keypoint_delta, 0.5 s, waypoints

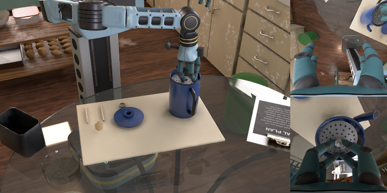R 157 684 1019, 9 100 -5, 45 0 89, 16, tips 19 -16 131, 19 16 131, -19 8 131, -19 -5 131. L 271 481 1249, 0 100 0, -82 0 -57, 112, tips 19 66 131, 19 -66 131, -19 -66 131, -19 66 131. Camera 1614, 0 60 80, 100 0 0

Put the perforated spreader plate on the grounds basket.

R499504501511499512497499484t500501500i500497499m500498499r500503499 L500500500501500500501500500
